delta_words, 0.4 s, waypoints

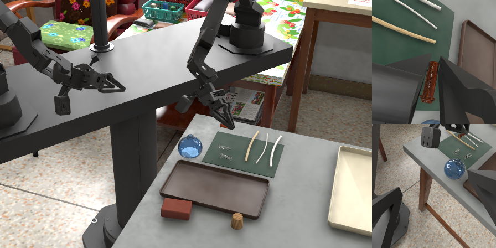R -176 653 1145, 79 54 30, 53 -34 -77, 66. L 137 778 1163, 49 67 -55, -33 -44 -84, 9. Camera 860, 1 55 83, 100 -2 0

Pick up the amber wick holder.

R right 0 L left 34 up 19 near 19 tipnear 9 tipleft 12 close 5
